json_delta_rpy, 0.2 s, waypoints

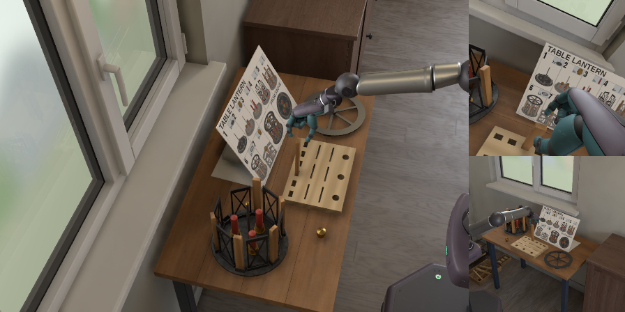R 640 -189 217, 7 28 -96, 100 -9 4, 25, tips 15 19 124, 16 75 126, 6 44 74, -10 40 66, -21 39 60. Base. Camera 410 1055 1631, 22 -60 -77, -96 -28 -5

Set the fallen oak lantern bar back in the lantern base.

{"arm": {"position": {"x": 2.8, "y": 0.5, "z": -1.7}, "rotation": {"roll": -1.1, "pitch": 0.0, "yaw": 1.2}, "grip": 0.26, "thumb": {"thumb_x": -0.1, "thumb_y": -0.3, "thumb_z": 0.1}, "index": {"index_x": 0.0, "index_y": 0.8, "index_z": -0.4}, "middle": {"middle_x": 0.0, "middle_y": 0.1, "middle_z": 0.2}, "ring": {"ring_x": 0.0, "ring_y": 0.0, "ring_z": -0.3}, "little": {"little_x": 0.2, "little_y": 0.0, "little_z": 0.1}}, "base": {"forward": 0.1, "left": 0.0, "turn_left": 0.0}}
